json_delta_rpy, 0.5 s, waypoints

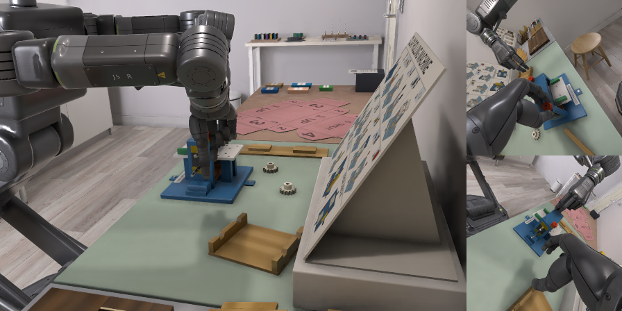R 585 -258 123, 0 0 -100, -25 97 0, 65, tips 15 7 124, 24 87 125, 6 86 125, -10 40 66, -21 39 59. L 506 -15 136, 1 0 -100, -13 99 0, 9, tips 15 -34 124, 24 -62 126, 5 -55 124, -10 -41 57, -21 -41 51. Base. Camera 845 -948 402, -28 90 -34, 96 27 -5

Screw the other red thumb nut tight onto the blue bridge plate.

{"right": {"position": {"x": -0.1, "y": -0.3, "z": -0.1}, "thumb": {"thumb_x": 0.0, "thumb_y": 0.3, "thumb_z": 0.0}, "index": {"index_x": 0.0, "index_y": 0.9, "index_z": 0.0}, "ring": {"ring_x": 0.0, "ring_y": 0.0, "ring_z": 0.1}, "little": {"little_x": 0.2, "little_y": 0.0, "little_z": 0.0}}, "left": {"position": {"x": -1.9, "y": -1.5, "z": 0.7}, "rotation": {"roll": -0.1, "pitch": 0.3, "yaw": -29.2}, "grip": 0.00, "thumb": {"thumb_x": 2.4, "thumb_y": -26.2, "thumb_z": -10.8}, "index": {"index_x": -4.0, "index_y": 19.1, "index_z": -8.0}, "middle": {"middle_x": 0.0, "middle_y": 6.0, "middle_z": -3.0}, "ring": {"ring_x": -0.1, "ring_y": -0.1, "ring_z": -0.2}, "little": {"little_x": 0.0, "little_y": -1.0, "little_z": -1.0}}, "base": {"forward": 0.1, "left": 0.0, "turn_left": 0.0}}
